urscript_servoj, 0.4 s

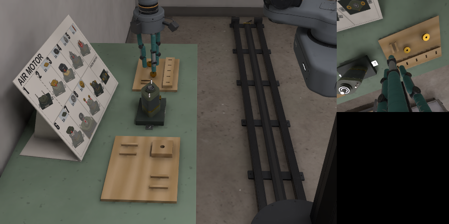R joints 22 -6 51 92 -12 44 -49, 600 -177 89, -1 0 -100, 36 -93 0, 35. Torso joints 881. Base. Camera 457 1156 874, 5 -80 -60, -100 -5 -2
servoj([0.3866, -0.0978, 0.8969, 1.5975, -0.2015, 0.7631, -0.8508])
rq_move(186)
set_torso([0.881])
set_base([0.000, 0.000, 0.0000])

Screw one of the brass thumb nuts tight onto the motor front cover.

servoj([0.4435, -0.0525, 1.0400, 1.4406, -0.2125, 0.7727, -0.8941])
